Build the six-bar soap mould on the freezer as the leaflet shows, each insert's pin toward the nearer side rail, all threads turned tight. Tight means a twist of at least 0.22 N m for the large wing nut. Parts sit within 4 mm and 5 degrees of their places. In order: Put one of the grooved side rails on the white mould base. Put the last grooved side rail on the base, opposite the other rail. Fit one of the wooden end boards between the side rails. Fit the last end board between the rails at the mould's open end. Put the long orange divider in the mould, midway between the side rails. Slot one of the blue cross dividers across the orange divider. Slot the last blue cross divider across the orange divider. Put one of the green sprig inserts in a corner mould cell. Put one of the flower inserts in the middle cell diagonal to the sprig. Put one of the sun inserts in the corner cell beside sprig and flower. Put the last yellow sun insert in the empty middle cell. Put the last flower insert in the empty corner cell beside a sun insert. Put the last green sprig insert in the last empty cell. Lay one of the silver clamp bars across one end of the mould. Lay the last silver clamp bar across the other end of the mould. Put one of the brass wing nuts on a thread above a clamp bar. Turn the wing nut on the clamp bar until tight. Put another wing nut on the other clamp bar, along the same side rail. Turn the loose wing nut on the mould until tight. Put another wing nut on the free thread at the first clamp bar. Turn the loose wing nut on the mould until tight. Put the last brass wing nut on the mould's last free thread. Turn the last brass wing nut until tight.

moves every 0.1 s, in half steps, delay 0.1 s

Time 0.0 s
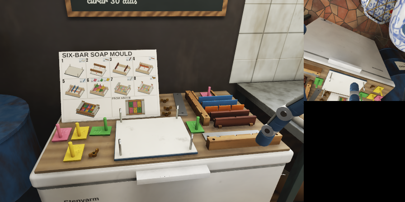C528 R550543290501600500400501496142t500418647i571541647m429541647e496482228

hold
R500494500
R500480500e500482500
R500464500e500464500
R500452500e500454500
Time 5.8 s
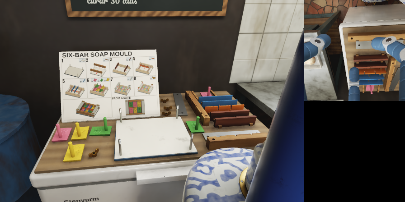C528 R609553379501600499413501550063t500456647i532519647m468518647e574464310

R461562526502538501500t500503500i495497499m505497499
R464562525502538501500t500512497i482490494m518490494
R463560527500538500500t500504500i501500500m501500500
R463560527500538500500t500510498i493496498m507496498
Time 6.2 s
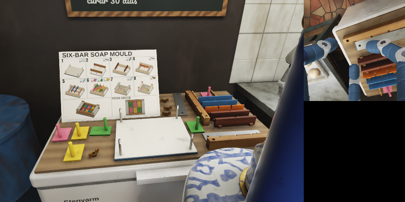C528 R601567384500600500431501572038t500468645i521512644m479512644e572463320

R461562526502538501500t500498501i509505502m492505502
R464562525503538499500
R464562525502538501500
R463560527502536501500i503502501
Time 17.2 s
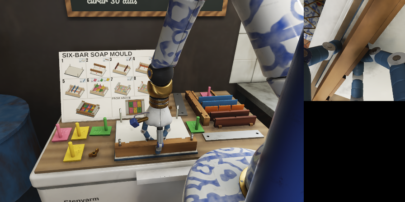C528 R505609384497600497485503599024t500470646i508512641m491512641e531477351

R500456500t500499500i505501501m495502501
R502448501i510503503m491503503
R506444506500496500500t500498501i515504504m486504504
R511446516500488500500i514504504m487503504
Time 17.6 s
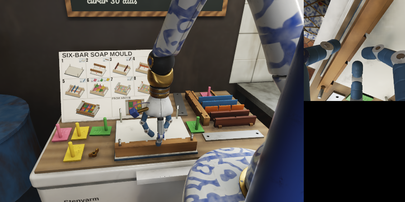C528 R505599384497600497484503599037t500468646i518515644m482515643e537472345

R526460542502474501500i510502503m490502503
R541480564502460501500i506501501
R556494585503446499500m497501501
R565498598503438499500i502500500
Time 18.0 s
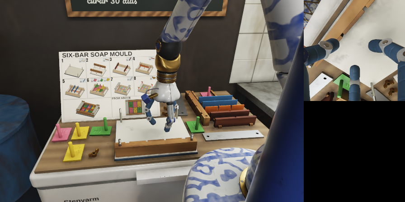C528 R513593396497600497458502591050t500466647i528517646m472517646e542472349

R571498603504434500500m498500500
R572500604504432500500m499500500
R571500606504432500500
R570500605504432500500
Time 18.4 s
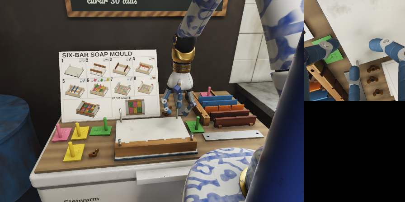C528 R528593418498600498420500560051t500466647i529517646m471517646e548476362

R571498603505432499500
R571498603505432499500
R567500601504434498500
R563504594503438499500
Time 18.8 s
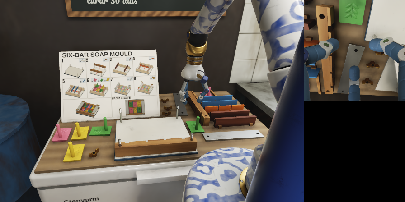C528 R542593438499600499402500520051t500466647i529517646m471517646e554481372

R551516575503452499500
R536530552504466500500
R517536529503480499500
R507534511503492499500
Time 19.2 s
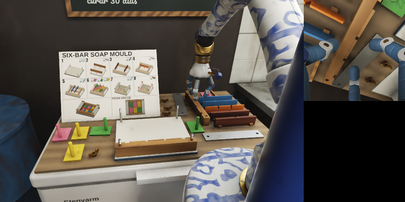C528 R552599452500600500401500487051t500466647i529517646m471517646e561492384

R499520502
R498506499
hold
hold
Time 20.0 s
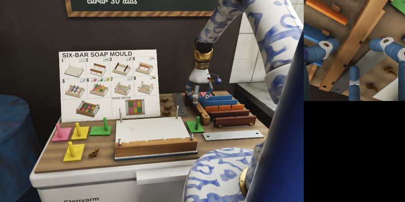C528 R551605453500600501401500486051t500466647i529517646m471517646e560494387

R498536499t500508500i493496500m507496500
R500524500t500512500i490494500m510494500
R501512498t500508500i493496500m507496500
R500504500t500507497i491495496m509494496
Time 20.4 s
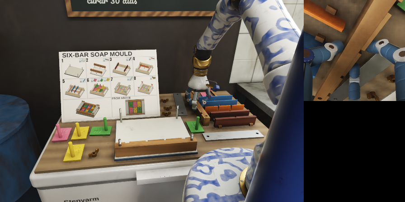C528 R551611453500600501401500486035t500475647i521513647m478514647e560497389

Rt500518491i479487487m521486487
Rt500528483i469480476m531480476
Rt500529483i473481478m528480477
Rt500532482i477481482m518481485
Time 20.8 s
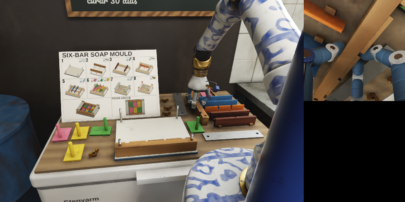C528 R551611453500600501401500486018t500475646i509511641m496511639e560497389

Rt500531483i482482486m509482492
Rt500525488i489484492m500485498
Rm499484497
Ri489483490
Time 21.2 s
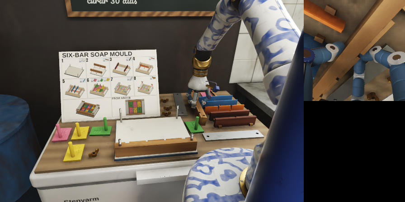C528 R551611453500600501401500486018t500475646i509511642m496511640e560497389

R500494500i490483490m499484497
R500488500t500528485i488481488m501482495
R500482500t500529484i487481487m502482494
R500476500t500528486i489481488m501482495
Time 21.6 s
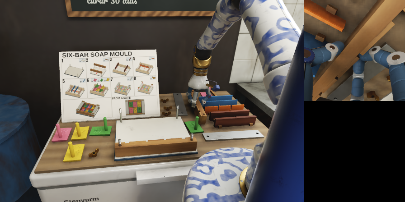C528 R551609453500600501401500486017t500475646i508511642m495510640e560496388

R500470500t500527487i490481489
R499466497500498500500t500529484i488480486m503481493
R496454491500494500500t500530484i487479486m503480493
R492438479500488500500i488479487m502480494e495464466
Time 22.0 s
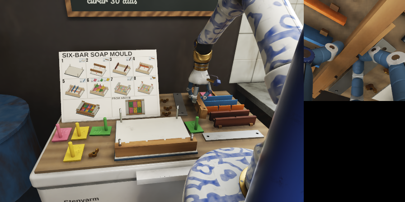C528 R550602452500600501401500485017t500474646i508510641m495510640e561492385

R485430463500478500500i489479487m501481494
R475436441500464500500m500481495
R466448421501450498500i490479488m499481495
R456462406503440499500
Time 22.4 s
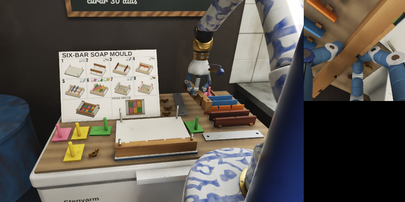C528 R545589441500600502408501461017t500474647i507510642m495510641e560481373

R443470405503430499500t501530484i491479489m498481496
R430474415501422498500i492479489m497481496
R415474439502416497500m496481497
R403474467502414497500
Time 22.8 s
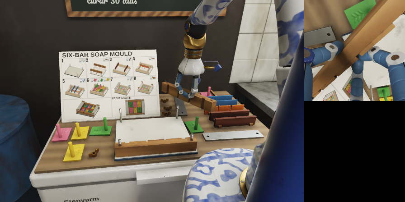C528 R531583423500600504443504418017t500474647i507510642m494509641e559473360

R399476493502418497500i493479489m495481497
R400482514501424498500
R412496522501436498500i494478490
R431512521501452498500t501530484m496482497
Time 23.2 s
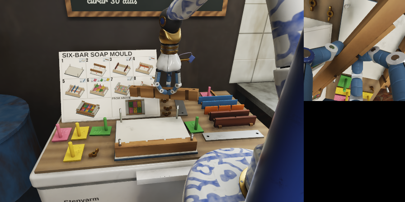C528 R510580425500600505495505400017t500474647i507510642m493509642e554477365

R451528515503468499500t501530484
R470540510502480501500t501530484
R485538505502490501500
R496524502
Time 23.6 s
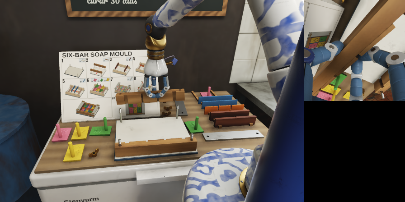C528 R502587427500600506513506401017t500474647i507510642m493509642e550482372

R500512500
R502508501
R502506501
R500504500
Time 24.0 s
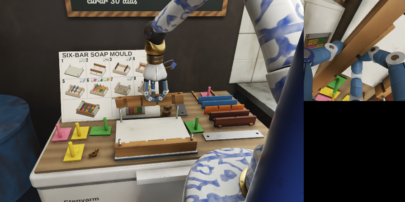C528 R502590427500600506513506401017t500474647i507510642m493509642e549483373

hold
R501500498
hold
hold
hold
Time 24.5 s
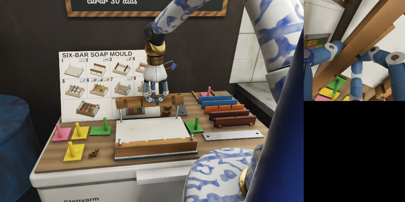C528 R502590427500600506513506401017t500474647i507510642m493509642e549483373

R500490500499498502500t501531483i495478490
R500484500501496503500
R503486499500490507500
R505492499501482510500
R505496499501484510500
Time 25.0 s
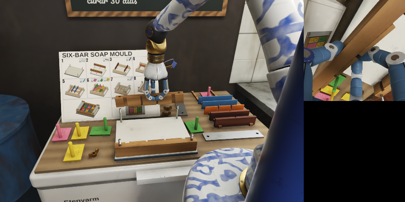C528 R503588427496600506518507402017t500474647i507510642m493509642e553481372

R504498498500488507500
R503500499500490507500
R503502499501492505500
R501502498500494504500
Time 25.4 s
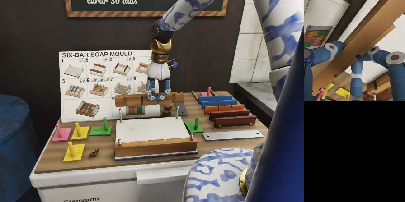C528 R503588427490599506526509404017t500474647i507510642m493509642e556481372

R501502498
R502504501
R500506500
R500506500t501531482i495479491m496482496
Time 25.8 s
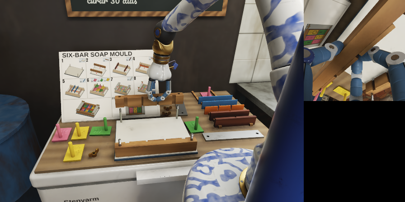C528 R503589427489599506528509404017t500474647i507510642m493509642e556481373

hold
R500500500
Rt501532481i494478490m497481496
Rt501533480i493477489m498480495
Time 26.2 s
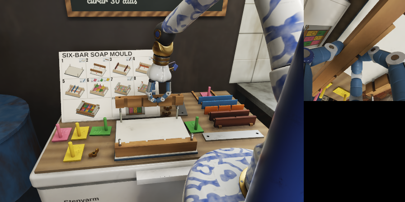C528 R503590427489599506528509404017t500474646i507510642m493509642e556482373

Rt501534480m499480495
Rt501535479i493476488m499479494
R500504500t501535479
R500512500499500497500
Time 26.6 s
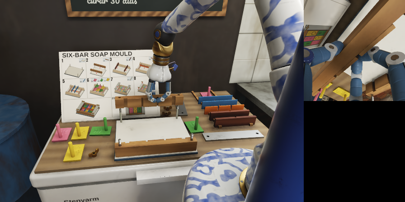C528 R503590427489599506528509404017t500474646i507510642m493509642e556482373

R500514500
R500512500
R500514500
R500516500
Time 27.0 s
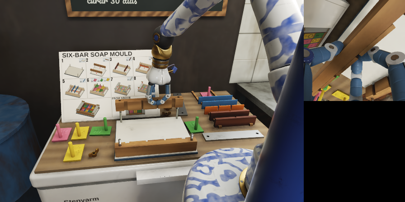C528 R503594427490599505528508404017t500474646i507510642m493509642e555483375

R500518500
R501518498
R501512498
hold
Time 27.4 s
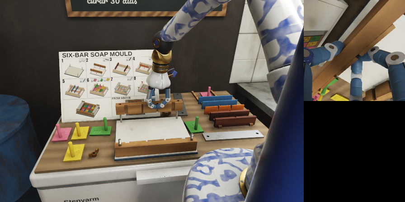C528 R503597427490599505528508404017t500474646i507510642m493509642e554485376

hold
hold
R500506500
R500518500
R502528501
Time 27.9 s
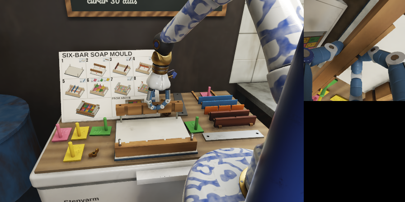C528 R503599427490599505528508404017t500474646i507510642m493509642e554486377

R502534501e486514512
R500534500
R500532500
R500522500
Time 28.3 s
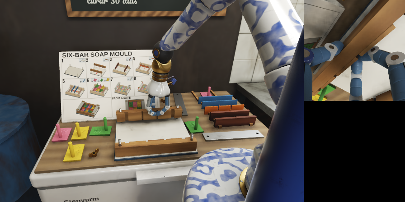C528 R503607427490599505529508404017t500474646i507510642m493509642e551489380

R500512500
R500504500
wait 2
Rt500519492i496487495m500489498
Rt500499500i499500500m501500500
Ri501500500m499500500
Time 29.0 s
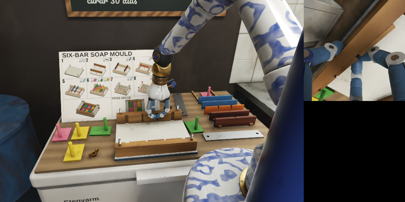C528 R503608427490599505528508404019t500472647i507511642m493509642e551490381

Rt500499500i502500500m498501500
R500500500t500499500i503500500m497501500
R500498500t500498499i503500500m497501500
R500490500t500495500i514504503m488504503
R500478500i518506504m487505503
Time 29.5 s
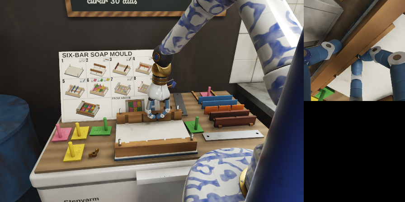C528 R503608427490599506528508404028t500468646i512513642m487511643e551489380

R500468500t500499500i519506504m488504503
R503460499t500503500i507499503m496500502
R505446499500504500500t500505500i500497501
R513438498497512501500t500505500m501498501
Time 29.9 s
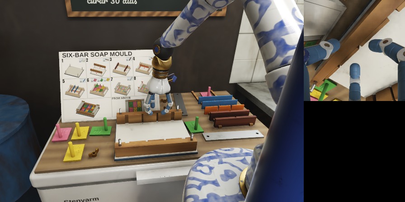C528 R504599427490599506527508404043t500469646i527515647m477514646e553485377

R527444498496532500500t500505500i495497500
R545460499495552501500t500501500i498499500
R564478499492574502500t500507498i490495497m509495497
R579492501490590501500t500502500i499500500m501500500
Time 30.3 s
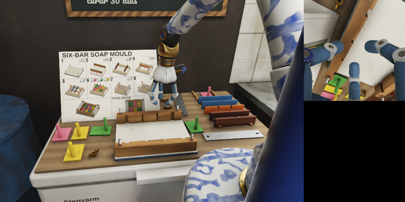C528 R513590427491599506491505401033t500474646i521512646m480512646e557479370

R586500501490596501500t500505499i493496498m506497498
R586500501490598501500t500499501i503502501m496502501
R587500499490598501500
R586500501491598499500t500498501i504502501
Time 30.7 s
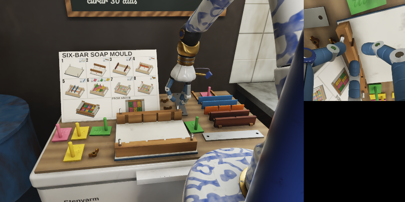C528 R531590427492600504427498431031t500476646i520512646m480511646e560476365

R584500500491598499500m498501501
R584500500491598499500
R587500499492598498500e500496493
R587500499494598499500
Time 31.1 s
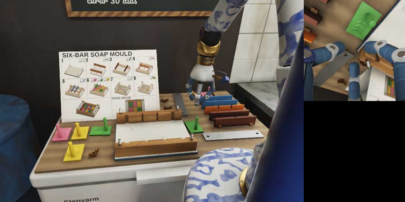C528 R550590426495600503400495498034t500475647i522512646m478512647e562474363

R586500501495600497500
R586500501495600497500
R586500501495598497500
R584500500497598498500
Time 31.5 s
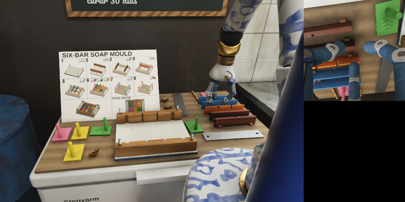C528 R569590426498600502424497565034t500475647i522512646m478512647e564474363

R582502500497594498500
R574510501497586498500
R558532500499566497500
R539550500499544497500
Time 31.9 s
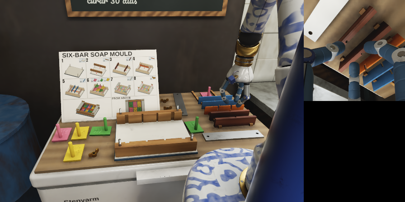C528 R584593426500600501476499597034t500475647i522512646m478512647e565476367

R519550500499524497500
R506538501
R501520498
hold
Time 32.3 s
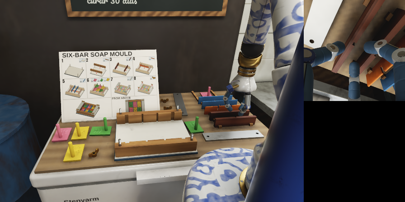C528 R587601426501600500487500599034t500475647i522512646m478512647e566480372

R500500500
hold
hold
R500508500
R497518501
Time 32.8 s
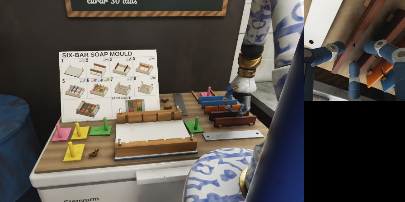C528 R587601426501600501486499599034t500475647i522512646m478512647e566480372

R499530502
R500536500t500503500i498499500m502499500
R500532500t500508500i493496500m507496500
R498522499t500511500i490494500m510494500
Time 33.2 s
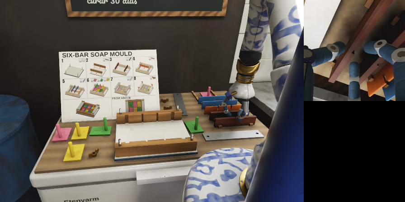C528 R587609426501600500486500599028t500479647i520511646m480511647e566484377

R500512500t500503499i497498499m504498499
Rt500512494i485491492m516491491
Rt500523486i474485481m526484480
Rt500530481i469481474m530481474
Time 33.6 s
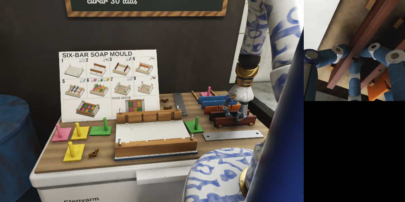C528 R587610426501600500486500599007t500484646i506507642m494507642e567485378

Rt500530480i478482480m521482481
Rt500529481i476482477m525482477
hold
hold
R500490500
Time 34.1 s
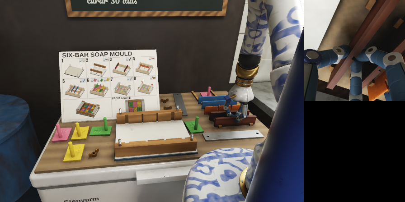C528 R587610426501600501486500599006t500485645i505507642m495507642e567485378

R500482500
R500474500e491488488
R500470500e490486485
R496466500e494484480
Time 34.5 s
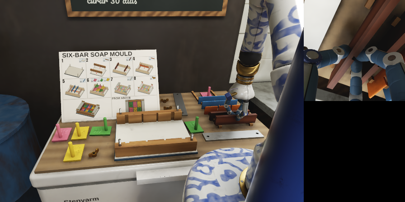C528 R587606426501600501486499599006t500485645i505507642m495507642e565482375

R492460498500496500500e494482475
R481450493500486500500
R463444487500474500500
R440452480498456499500
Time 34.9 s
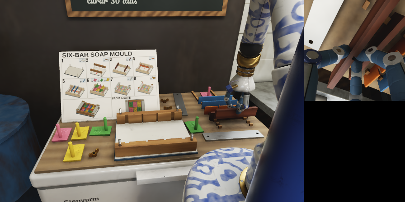C528 R585599426501600501482499598006t500485645i505507642m495507642e564478370

R415464474498438499500
R396476470499426497500
R385484466499418497500
R379488464498414499500
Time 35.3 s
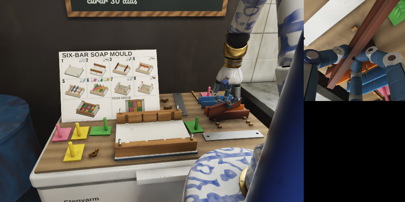C528 R565590420502600501437500578006t500485645i505507642m495507642e559472358

R378488466498414499500
R384488467498416499500
R390490469497422498500
R406498474496432500500
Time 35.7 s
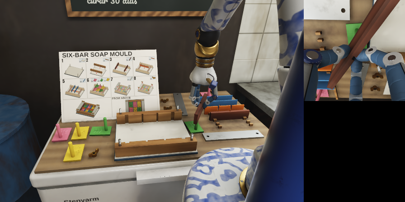C528 R539588413503600502403502525006t500485645i505507642m495507642e554470353

R425510478497446501500
R448524485499462502500
R468532490499478502500
R486528496500490500500
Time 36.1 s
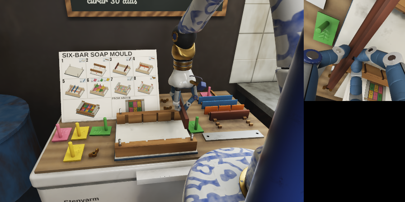C528 R525591409503600501401503489006t500485645i505507642m495507642e550472356

R497518498
R500512500
R500510500
R500506500
